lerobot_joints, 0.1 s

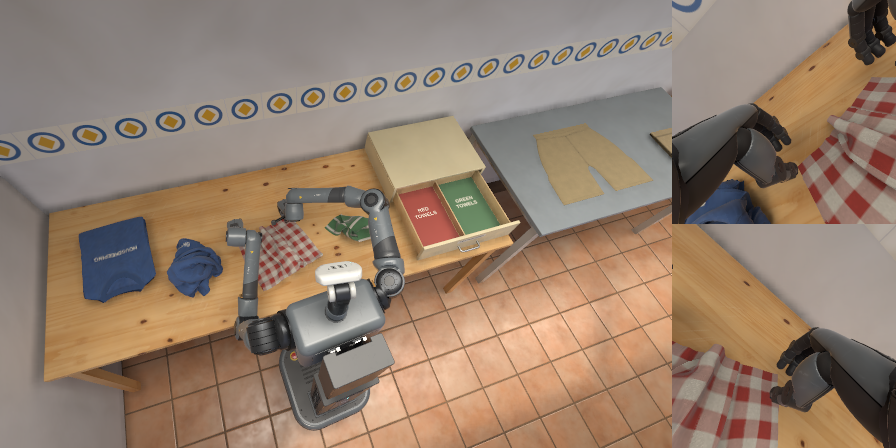R joints 97 38 -104 80 -112 51 -102, 631 -11 894, 0 -1 -100, 100 -1 0, 28, tips 17 24 124, 26 69 125, 6 69 125, -15 69 121. L joints 18 14 -12 109 7 -85 18, 601 198 897, 2 0 -100, -100 5 -2, 28, tips 17 -25 124, 26 -69 124, 6 -69 125, -15 -70 121. Torso joints 639. Base. Camera -219 205 2379, 43 -25 -87, -37 -92 8
{"right_j1.pos": 97.3, "right_j2.pos": 38.3, "right_j3.pos": -103.7, "right_j4.pos": 80.5, "right_j5.pos": -111.8, "right_j6.pos": 50.7, "right_j7.pos": -102.5, "right_grip.pos": 29, "right_thumb_x.pos": 17.1, "right_thumb_y.pos": 24.3, "right_thumb_z.pos": 123.6, "right_index_x.pos": 25.5, "right_index_y.pos": 68.8, "right_index_z.pos": 124.8, "right_middle_x.pos": 5.6, "right_middle_y.pos": 68.6, "right_middle_z.pos": 124.6, "right_ring_x.pos": -14.6, "right_ring_y.pos": 69.3, "right_ring_z.pos": 120.7, "left_j1.pos": 18.0, "left_j2.pos": 13.7, "left_j3.pos": -12.3, "left_j4.pos": 108.7, "left_j5.pos": 7.2, "left_j6.pos": -85.4, "left_j7.pos": 18.4, "left_grip.pos": 29, "left_thumb_x.pos": 16.9, "left_thumb_y.pos": -24.6, "left_thumb_z.pos": 123.6, "left_index_x.pos": 25.5, "left_index_y.pos": -68.7, "left_index_z.pos": 124.5, "left_middle_x.pos": 5.6, "left_middle_y.pos": -69.2, "left_middle_z.pos": 124.8, "left_ring_x.pos": -14.6, "left_ring_y.pos": -69.6, "left_ring_z.pos": 120.8, "t1.pos": 639.5, "forward.pos": 0.0, "left.pos": 0.0, "turn_left.pos": 0.0}

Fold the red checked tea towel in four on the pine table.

{"right_j1.pos": 94.5, "right_j2.pos": 37.8, "right_j3.pos": -103.5, "right_j4.pos": 76.4, "right_j5.pos": -110.7, "right_j6.pos": 43.9, "right_j7.pos": -111.8, "right_grip.pos": 29, "right_thumb_x.pos": 17.1, "right_thumb_y.pos": 24.6, "right_thumb_z.pos": 123.6, "right_index_x.pos": 25.5, "right_index_y.pos": 69.5, "right_index_z.pos": 124.8, "right_middle_x.pos": 5.6, "right_middle_y.pos": 68.6, "right_middle_z.pos": 124.7, "right_ring_x.pos": -14.7, "right_ring_y.pos": 69.4, "right_ring_z.pos": 120.8, "left_j1.pos": 17.0, "left_j2.pos": 12.9, "left_j3.pos": -13.9, "left_j4.pos": 107.1, "left_j5.pos": 1.9, "left_j6.pos": -84.4, "left_j7.pos": 24.9, "left_grip.pos": 29, "left_thumb_x.pos": 16.3, "left_thumb_y.pos": -24.2, "left_thumb_z.pos": 124.0, "left_index_x.pos": 25.3, "left_index_y.pos": -68.8, "left_index_z.pos": 124.4, "left_middle_x.pos": 5.6, "left_middle_y.pos": -69.2, "left_middle_z.pos": 124.8, "left_ring_x.pos": -14.5, "left_ring_y.pos": -69.7, "left_ring_z.pos": 120.7, "t1.pos": 639.6, "forward.pos": 0.0, "left.pos": 0.0, "turn_left.pos": 0.0}
